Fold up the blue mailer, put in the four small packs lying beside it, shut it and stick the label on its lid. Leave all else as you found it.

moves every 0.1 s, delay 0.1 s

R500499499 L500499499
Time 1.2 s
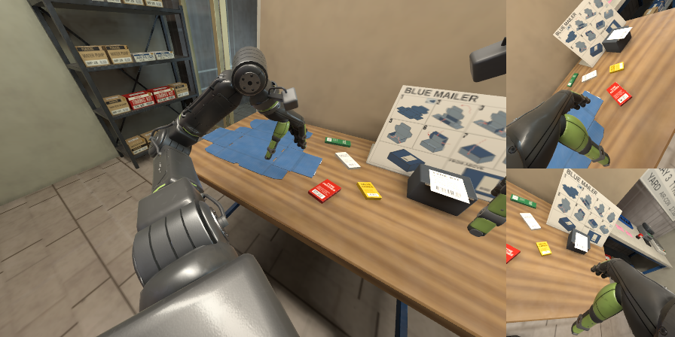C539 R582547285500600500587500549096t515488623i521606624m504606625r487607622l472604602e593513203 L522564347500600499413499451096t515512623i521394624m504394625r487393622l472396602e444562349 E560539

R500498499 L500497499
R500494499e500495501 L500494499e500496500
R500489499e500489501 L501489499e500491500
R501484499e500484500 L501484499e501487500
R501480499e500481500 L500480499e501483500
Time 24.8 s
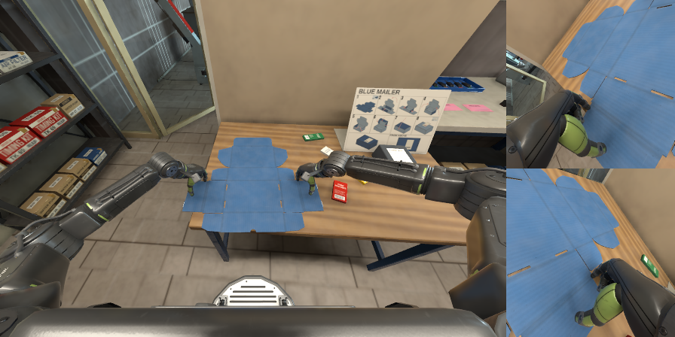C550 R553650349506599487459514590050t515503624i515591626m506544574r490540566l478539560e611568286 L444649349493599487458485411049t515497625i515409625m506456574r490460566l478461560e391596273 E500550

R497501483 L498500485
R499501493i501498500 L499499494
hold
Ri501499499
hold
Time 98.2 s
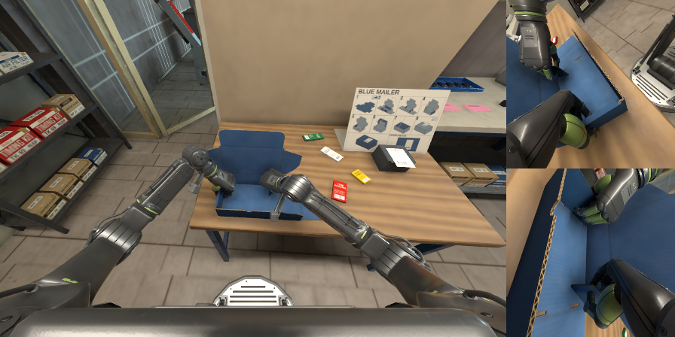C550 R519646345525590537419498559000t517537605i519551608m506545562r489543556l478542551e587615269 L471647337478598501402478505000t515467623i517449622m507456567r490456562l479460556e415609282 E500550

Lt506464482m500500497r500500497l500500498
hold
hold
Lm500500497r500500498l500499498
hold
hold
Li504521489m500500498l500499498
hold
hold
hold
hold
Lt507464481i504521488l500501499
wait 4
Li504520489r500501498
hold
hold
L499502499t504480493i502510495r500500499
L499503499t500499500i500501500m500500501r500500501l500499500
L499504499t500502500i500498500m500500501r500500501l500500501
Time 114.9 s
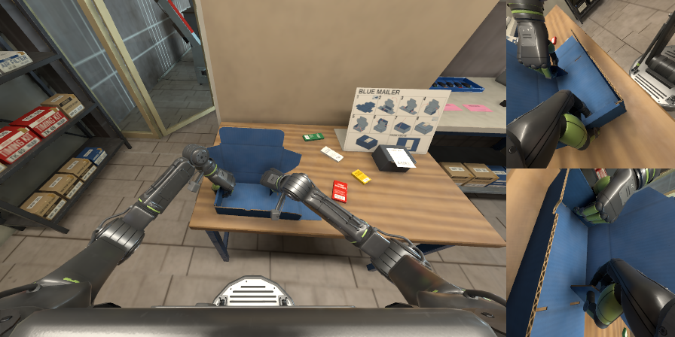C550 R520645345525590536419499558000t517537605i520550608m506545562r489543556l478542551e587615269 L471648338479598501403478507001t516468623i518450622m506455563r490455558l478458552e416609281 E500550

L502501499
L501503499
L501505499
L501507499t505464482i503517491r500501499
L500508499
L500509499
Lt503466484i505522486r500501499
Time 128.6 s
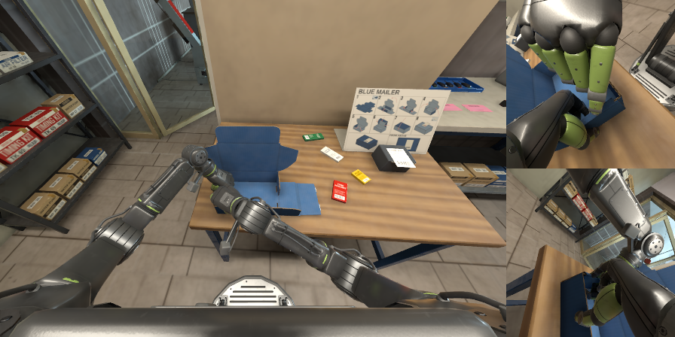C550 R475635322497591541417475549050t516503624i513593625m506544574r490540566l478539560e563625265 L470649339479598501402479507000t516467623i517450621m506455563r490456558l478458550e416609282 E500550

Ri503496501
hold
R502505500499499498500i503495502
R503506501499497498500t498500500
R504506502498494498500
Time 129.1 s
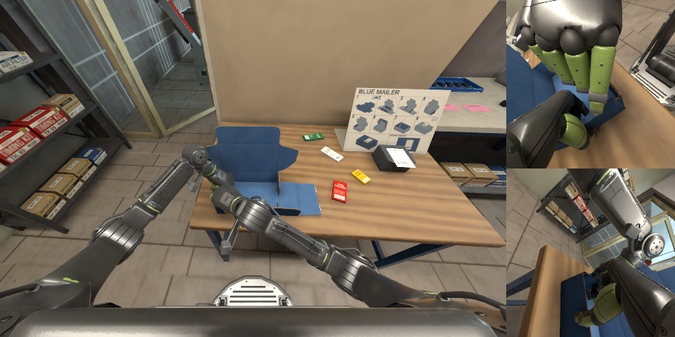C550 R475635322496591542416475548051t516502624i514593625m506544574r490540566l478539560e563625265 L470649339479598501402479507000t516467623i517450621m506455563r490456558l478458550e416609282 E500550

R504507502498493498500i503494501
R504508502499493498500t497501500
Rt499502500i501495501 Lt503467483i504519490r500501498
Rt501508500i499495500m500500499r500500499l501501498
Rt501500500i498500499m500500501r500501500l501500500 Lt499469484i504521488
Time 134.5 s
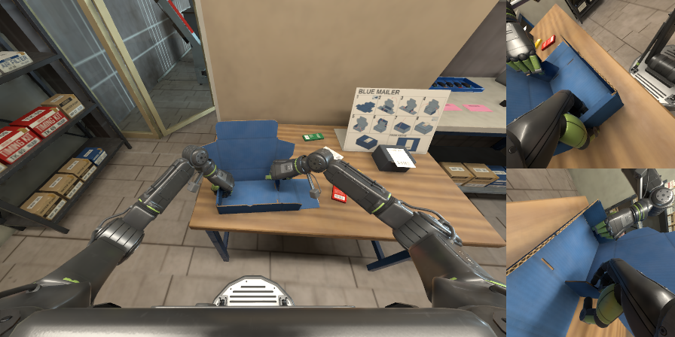C550 R525642354499591542400500498012t517526607i518564608m506543570r490540566l478539560e598600280 L470650339479598501403479507000t516467623i517449621m506454563r490456556l478458550e416609282 E500550

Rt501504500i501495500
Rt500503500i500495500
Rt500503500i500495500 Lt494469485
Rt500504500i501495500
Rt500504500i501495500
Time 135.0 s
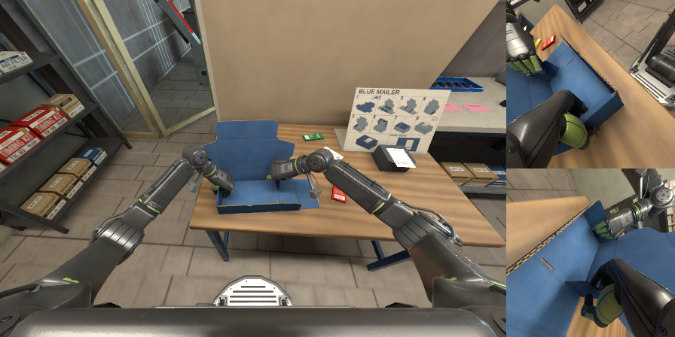C550 R525642354499591542400500498003t518532607i518557608m506543570r490540566l478539560e598600280 L470649339479598501403479507000t516467623i517449621m506454563r490456556l478458550e416609282 E500550

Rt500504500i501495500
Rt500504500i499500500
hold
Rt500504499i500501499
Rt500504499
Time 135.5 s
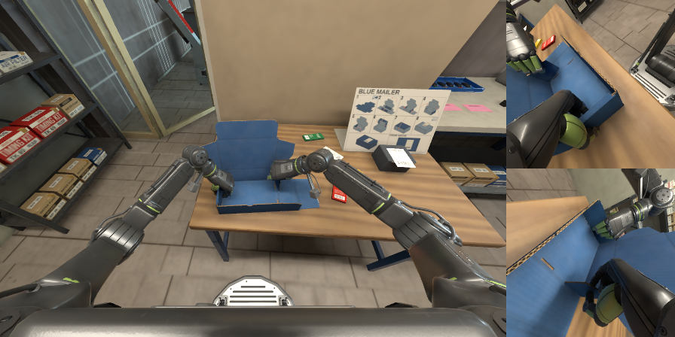C550 R525643354499591542400500498000t518537607i519555608m506543570r490540566l478539560e598600280 L470649339479598501403479507000t516467623i517449621m506454563r490456556l478458550e416609282 E500550

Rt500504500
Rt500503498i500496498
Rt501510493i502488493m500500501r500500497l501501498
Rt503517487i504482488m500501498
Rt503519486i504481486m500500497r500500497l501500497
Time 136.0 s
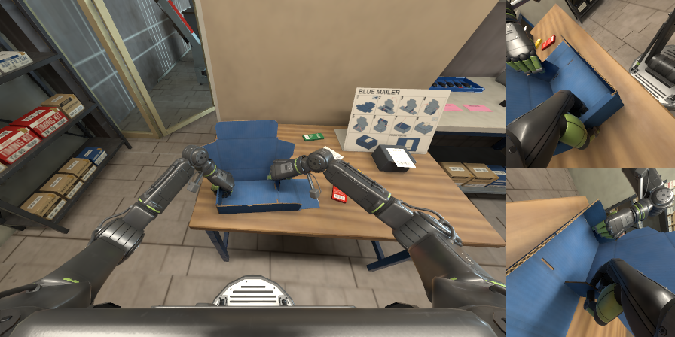C550 R525643354499591542400500498000t518540606i519554607m506544569r490540564l479540558e598600280 L470649339479598501403479507000t516467623i517449621m506454563r490456556l478458550e416609281 E500550

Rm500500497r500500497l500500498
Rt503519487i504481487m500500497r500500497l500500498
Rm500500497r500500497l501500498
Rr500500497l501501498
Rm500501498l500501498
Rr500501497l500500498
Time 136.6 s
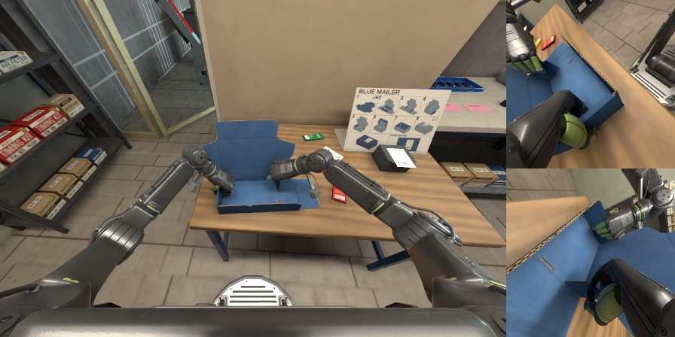C550 R525643354499591542400499498000t517540606i519554607m506545564r490540559l479540553e598600280 L470649339479598501403479507000t516467623i517449621m506454563r490456556l478458550e416609281 E500550

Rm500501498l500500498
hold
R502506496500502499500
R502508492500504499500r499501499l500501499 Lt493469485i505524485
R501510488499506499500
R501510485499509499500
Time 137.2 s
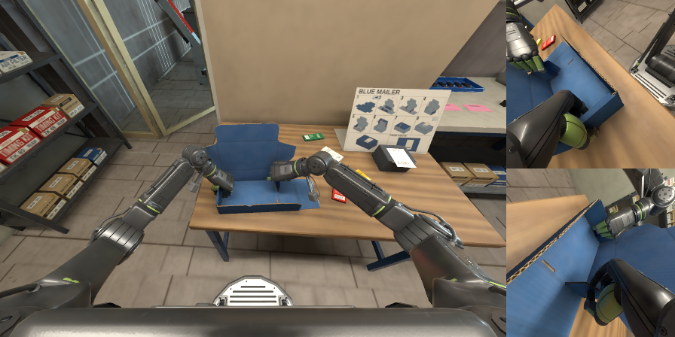C550 R525644352501590543400499503000t517540606i519554607m506545562r490541557l478541552e598601278 L470650339479598501403479507000t516467623i517449621m506454563r490456556l478458550e416609281 E500550

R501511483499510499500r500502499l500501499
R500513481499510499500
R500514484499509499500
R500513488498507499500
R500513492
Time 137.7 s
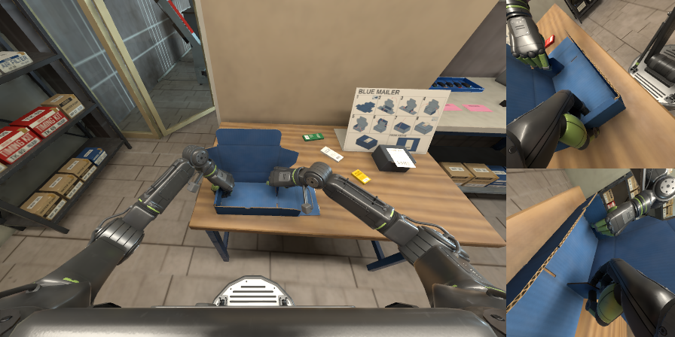C550 R525645348507590543402498519000t514540605i519554608m506545562r490543556l478542551e600604273 L469650339478598501403478507000t515468623i517450621m506455563r490456556l478458550e416609282 E500550

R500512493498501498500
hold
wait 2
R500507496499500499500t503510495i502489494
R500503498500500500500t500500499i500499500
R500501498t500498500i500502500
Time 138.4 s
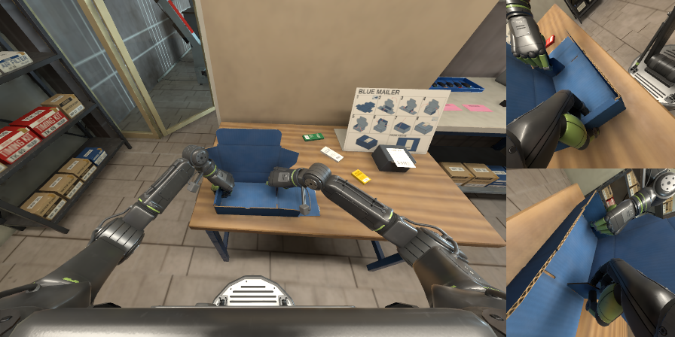C550 R524645347508590543402498521000t514540605i519554608m506545562r490543556l478542551e599605272 L470650339478598501403478507000t515468623i517450621m506455563r490456556l478458550e416609282 E500550

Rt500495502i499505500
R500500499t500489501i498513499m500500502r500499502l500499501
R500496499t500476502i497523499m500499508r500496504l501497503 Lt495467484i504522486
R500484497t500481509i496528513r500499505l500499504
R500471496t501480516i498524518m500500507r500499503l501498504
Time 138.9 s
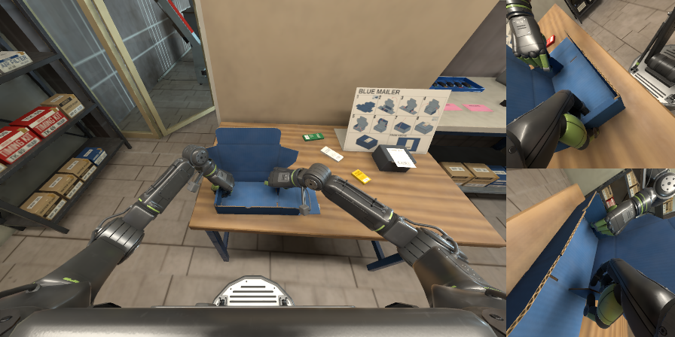C550 R524644346508590543402499521020t514523607i517572608m506544566r490541558l478540553e600604272 L470649339479598501403479507000t514468623i518450621m506455562r490456556l478458550e416609281 E500550

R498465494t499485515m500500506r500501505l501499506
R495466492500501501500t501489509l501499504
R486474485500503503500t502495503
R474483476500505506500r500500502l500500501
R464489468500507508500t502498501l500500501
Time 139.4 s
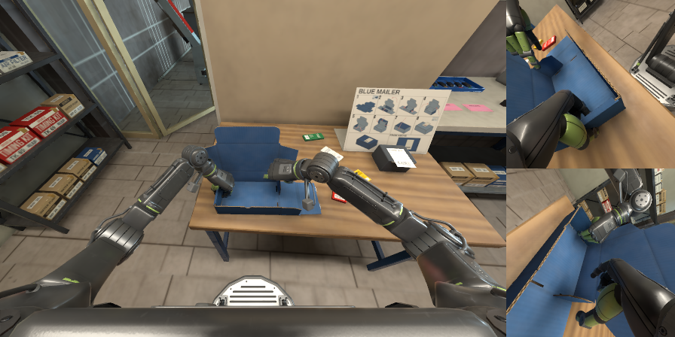C550 R520628341506590543403495524048t515504624i515591625m506544574r490541564l479539559e599603274 L470649338479598501402479507000t514468623i518450621m506455562r490456556l478458550e416609281 E500550

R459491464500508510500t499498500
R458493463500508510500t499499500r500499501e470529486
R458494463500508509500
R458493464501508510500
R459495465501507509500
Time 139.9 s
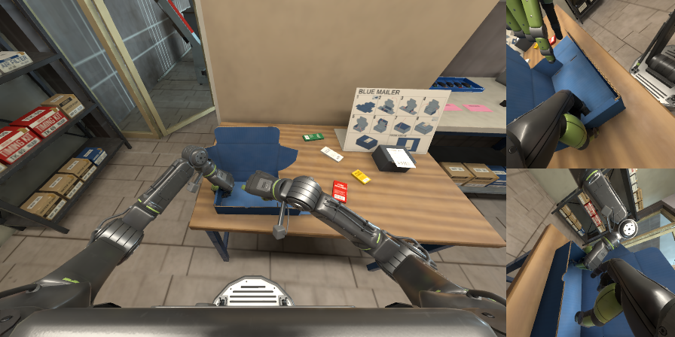C550 R498625322496590543410478538049t515503624i515591625m506544574r490540566l479539559e583618266 L470650339479598501402479507000t514468623i518450621m506455562r490456556l478458550e416609281 E500550

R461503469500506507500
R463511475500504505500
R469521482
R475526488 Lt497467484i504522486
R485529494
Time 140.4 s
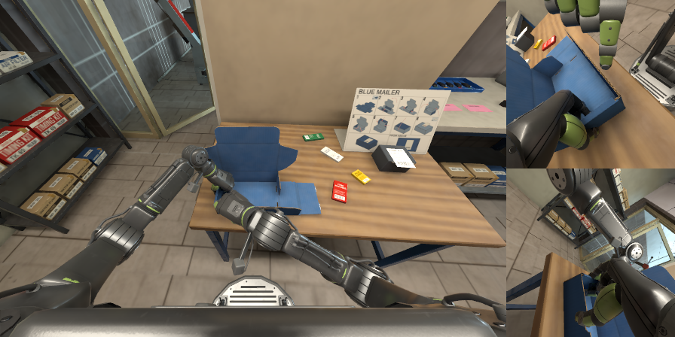C550 R480629310491590543416470545049t515503624i515591625m506544574r490540566l479539559e569626258 L470650339479598501402479507000t514468623i518450621m506455562r490456556l478458550e416609281 E500550

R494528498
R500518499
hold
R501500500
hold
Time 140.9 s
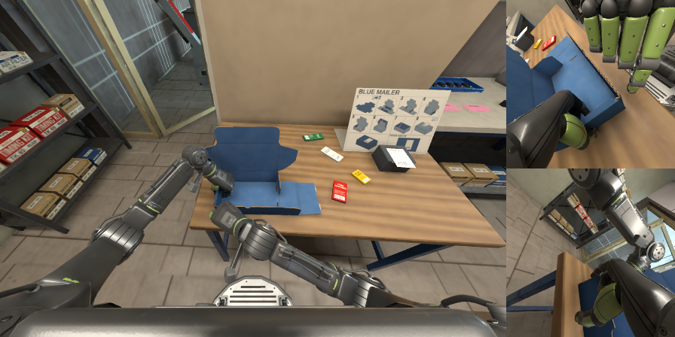C550 R475640309491590543416470545049t515503624i515591625m506544574r490540566l479539559e568628253 L470650339479598501402479507000t514468623i517450621m506455562r490456556l478458550e416609281 E500550

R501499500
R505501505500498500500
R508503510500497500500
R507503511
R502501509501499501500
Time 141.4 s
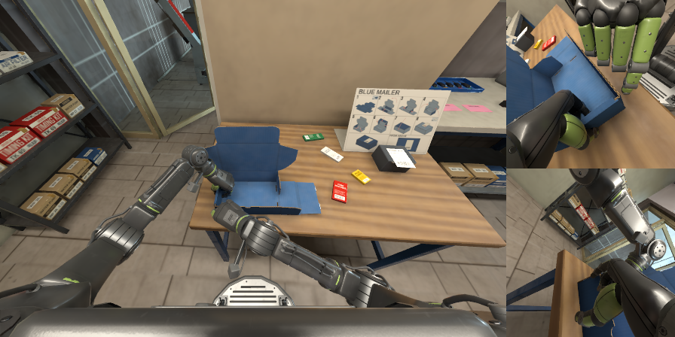C550 R477641312490590543415470543049t515503624i515591625m506544574r490540566l479539559e571627255 L470650339479598501402479507000t514467623i517450621m506455562r490456556l478458550e416609281 E500550

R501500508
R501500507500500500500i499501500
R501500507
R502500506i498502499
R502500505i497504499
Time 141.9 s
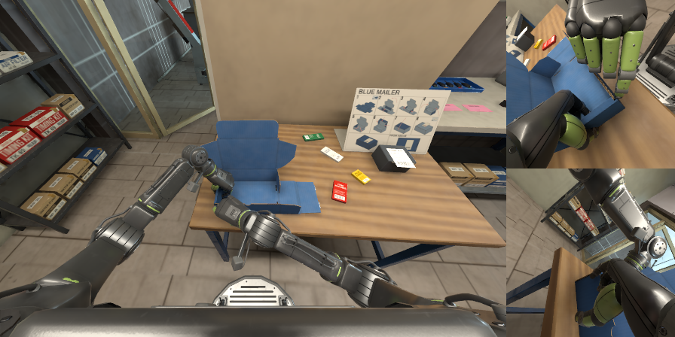C550 R477641315488590543414469541048t515503624i517588626m506544574r490540566l479539559e571626257 L470650339479598501402479507000t514467623i517450621m506455562r490456556l478458550e416609282 E500550

hold
Ri496505499
Ri496506499
R502500502i496507499
R503499497500501499500i495507499 Lt499468485
R504496491i495507499
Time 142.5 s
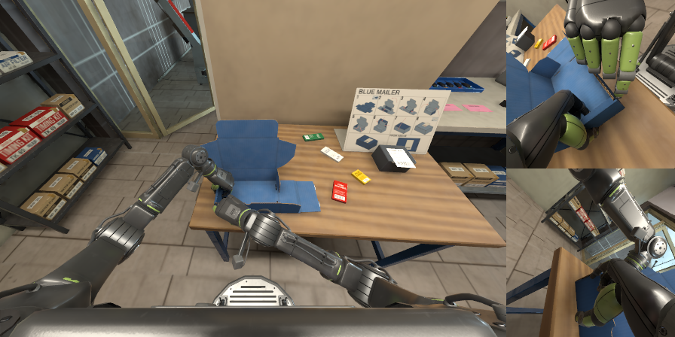C550 R477641315488590543414469541049t515503624i515590625m506544574r490540566l479539559e572626257 L470650339479598501402479507000t514467623i517450621m506455562r490456556l478458550e416609282 E500550

R502488491
R501481494500500499500
R499478501499500497500i502498501
R499479508496501494500i503496501
R498484516492502492500i503496501
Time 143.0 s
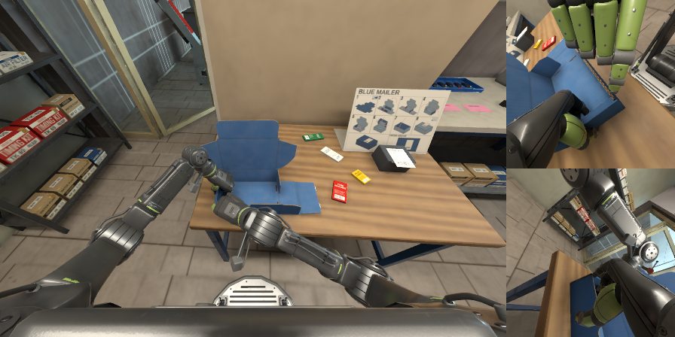C550 R478633314493591541413474542050t515503624i513593625m506544574r490540566l479539559e568625263 L470650339479598501402479507000t514467623i517450621m506455562r490456556l478458550e416609281 E500550

R498490521489504492500
R498496520492503495500
R500501515497501498500
R502505508
R501506503
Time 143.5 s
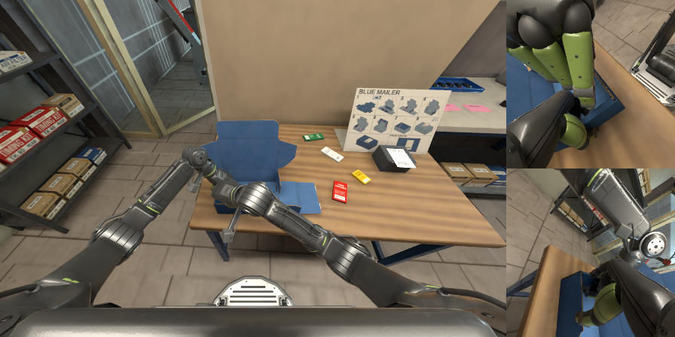C550 R477632322501595530413486547049t515503624i515591625m506544574r490540566l479539559e561621272 L470650339479598501402479507000t514467623i517450621m506455562r490456556l478458550e416609281 E500550

R501506500
R501505499
R501504499
R501505499i501500500
hold
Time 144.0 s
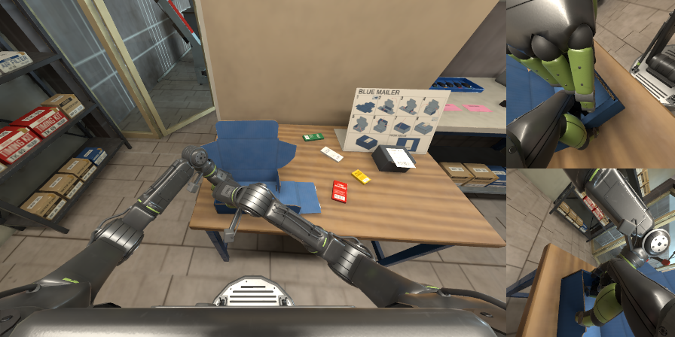C550 R477634323500595531413485547049t515503624i514591625m506544574r490540566l479539559e562622271 L470650339479598501402479507000t514467623i517449621m506455562r490456556l478458550e416609281 E500550

hold
Ri502499500
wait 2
R500505499 L501500499
R500507498 L501501499t500467484
R500508497i503499501 L501502499
R500509497
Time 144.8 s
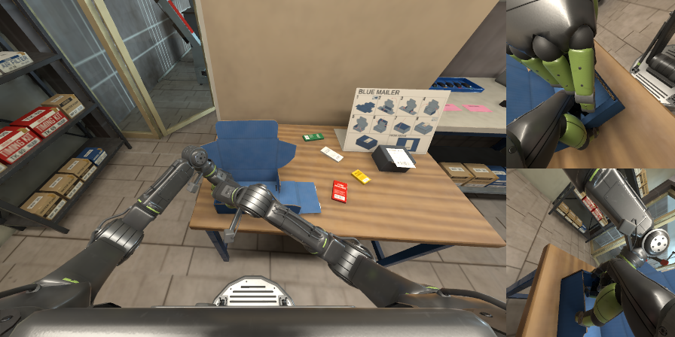C550 R477634323499595532413484547049t515503624i513591625m506544574r490540566l479539559e562622271 L470650339480598501402480507000t514467623i517450621m506455562r490456556l478458550e416609281 E500550

R500510498i504499502 L501503499
hold
R500510498i505499501
hold
hold
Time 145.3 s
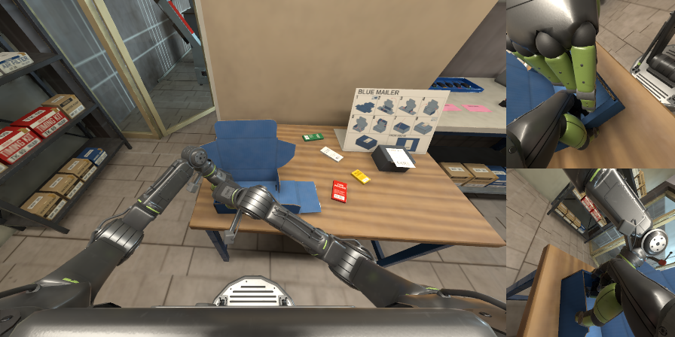C550 R476634324499594533414482547049t515503624i513591625m506544574r490540566l479539559e562622270 L469650339480598501402480507000t515467623i517449621m506455562r490456556l478458550e416609282 E500550

Ri506499501
Lt499471487i504519489
Lt498476490i503514492
Ri506498501 Lt497480493i502511495
Ri506498501 L501502499t497483494i502508496
R500510498 Lt496485495i501507497
Lt496487496i501505498
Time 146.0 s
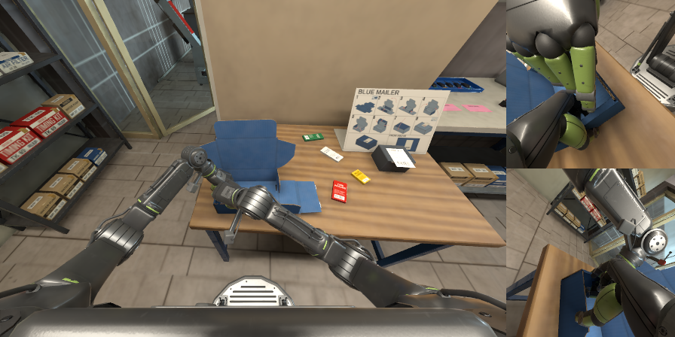C550 R476634324499594533414482547050t515503624i514591625m506544574r490540566l479539559e562622270 L469650339480598501402480507001t514468623i517448621m506455562r490456556l478458550e416609282 E500550

Ri506498501 Lt496488496i501505498
Lt496489496i501504498
hold
Ri506497501 Lt497490497i501503498
Rt499500500
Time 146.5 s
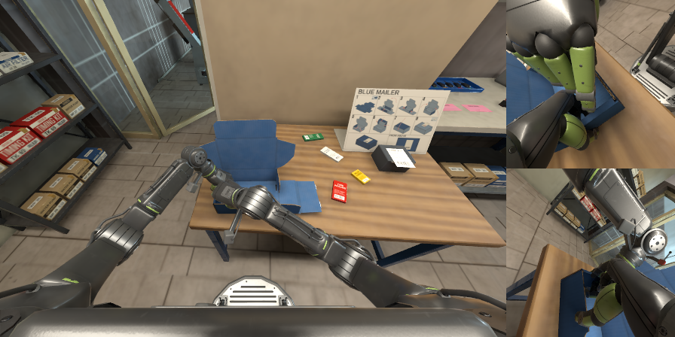C550 R476634324499594533414482547050t516503624i515591625m506544574r490540566l479539559e562622270 L469650339480598501402480507002t514468623i517448621m506455562r490456556l478458550e416609282 E500550

Li500503499
R500508497
R501505497 L502501499
R501503498497497496500 L502500499t498491498
R501501499497496497500
R501501499498495498500t498500500i505496501
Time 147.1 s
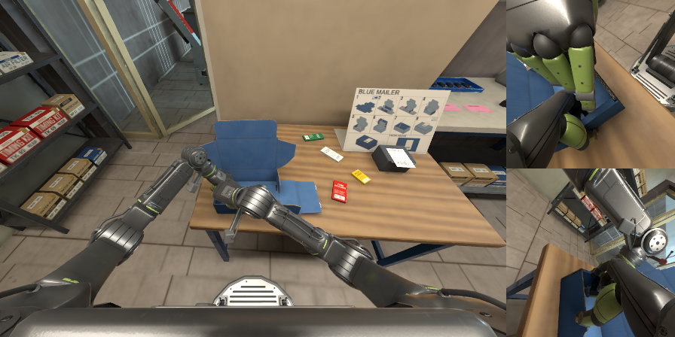C550 R477634324499595532413484546050t516503624i516592626m506544574r490540566l479539559e563622271 L470650339480598501402480507002t514469623i517448621m506455562r490456556l478458550e416609281 E500550

R501501498499495498500 Lt498490497
Ri504496501 L501500499
Rt496501500
Rt495501500i502497500
hold
